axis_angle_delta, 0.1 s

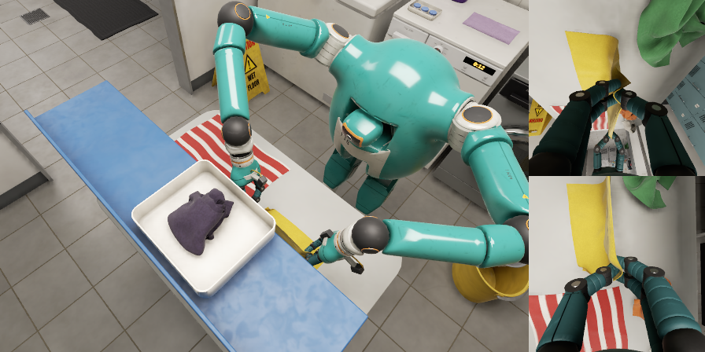R 534 -85 979, 14 37 -92, 99 -5 14, 0, tips 0 -4 145, 12 0 146, -12 0 146. L 530 127 980, 15 -37 -92, 99 5 14, 0, tips 0 3 145, 12 -2 148, -12 -3 147. Base. Camera 845 239 1809, -41 -37 -83, -70 72 2

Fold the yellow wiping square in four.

right position: 1.0 0.0 -1.3; rotation: 0.34 -0.94 -0.06 0.1; thumb: 0.0 3.0 -2.1; index: 0.0 -2.2 -1.4; middle: 0.0 -2.5 -1.5
left position: 1.0 0.1 -1.4; rotation: 0.35 -0.80 0.49 0.1; thumb: 0.0 -3.0 -2.1; index: 0.0 2.7 -1.7; middle: 0.0 2.4 -1.5
base: 0.0 0.0 0.0
